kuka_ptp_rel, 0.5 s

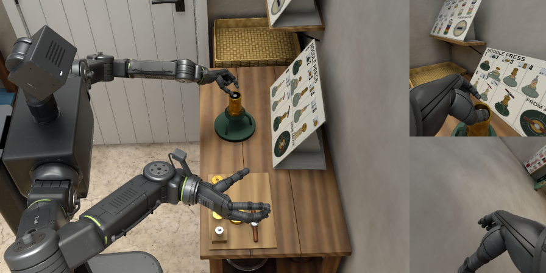R joints -8 125 21 135 -153 71 15, 525 -302 626, 96 27 -4, 27 -96 2, 81, tips 13 -10 103, 18 89 104, 3 90 105, -11 90 102, -24 88 86. L joints 3 54 -9 97 21 -37 98, 570 427 202, 61 -41 -68, -58 -82 -3, 15, tips 13 -20 104, 13 -58 106, 6 -37 57, -8 -36 50, -18 -34 45. Torso joints 852. Base. Camera 410 -873 1473, 2 65 -76, 100 -8 -4

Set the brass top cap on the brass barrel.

L: PTP_REL {A1 6.07, A2 8.04, A3 -11.56, A4 3.56, A5 10.67, A6 7.92, A7 -16.09}
L: GRIP(15.4)
L: SET_middle({middle_x 0.0, middle_y 0.2, middle_z 3.8})
L: SET_ring({ring_x 0.1, ring_y 0.1, ring_z 3.3})
L: SET_little({little_x 0.9, little_y 0.8, little_z 2.5})
